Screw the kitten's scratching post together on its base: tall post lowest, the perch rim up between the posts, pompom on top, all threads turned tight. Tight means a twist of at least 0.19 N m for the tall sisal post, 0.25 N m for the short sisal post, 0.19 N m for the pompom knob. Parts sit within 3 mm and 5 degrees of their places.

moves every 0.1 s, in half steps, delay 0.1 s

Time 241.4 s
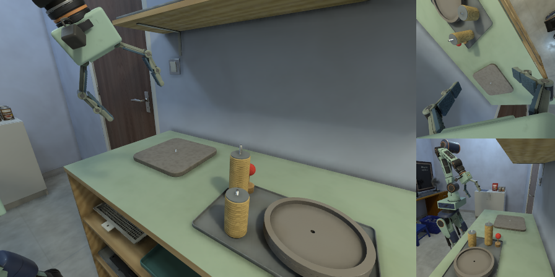C521 R461524362534588534430548447126e358431315

R583544461444448487480
R588536475450450486500e574504672
R596536484454448487500e583526661
R601538494461446492495e595538616
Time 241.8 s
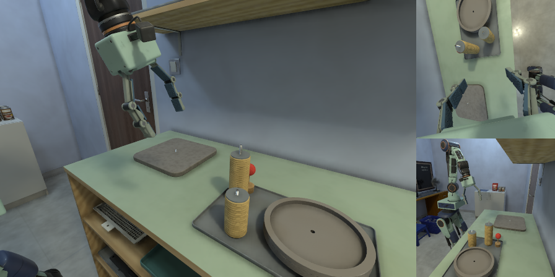C521 R479532356533593512463525410106e376432348

R604536520469442494500
R605532541476442494500
R599526549482448494500
R585518543488456496500
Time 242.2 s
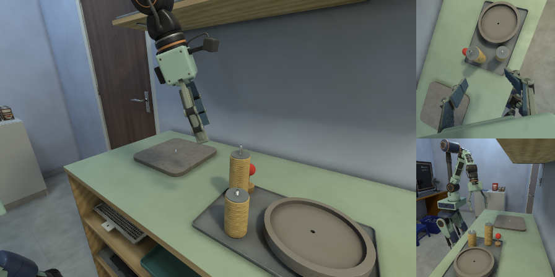C521 R502539363533594506505505400100e396443363

R564510532494468495500
R542504520496480495500
R520500510500490497500
hold
